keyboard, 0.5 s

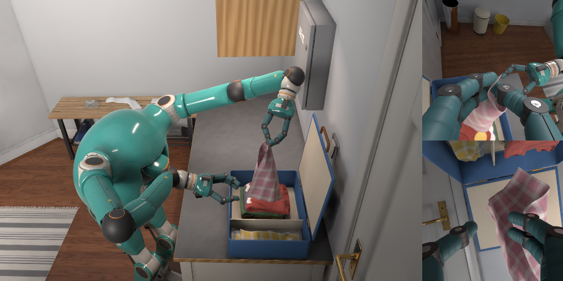R 43 943 969, 95 32 -1, 6 -15 99, 39, tips 0 -28 146, 12 27 147, -12 27 147. L 165 753 1010, -39 68 -62, -92 -22 33, 0, tips 0 4 146, 12 -2 146, -12 -7 148. Base. Camera 1187, -3 59 80, 100 4 0

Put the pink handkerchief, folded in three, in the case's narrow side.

R> d2 f1 w4 k7 q1 l1 x1
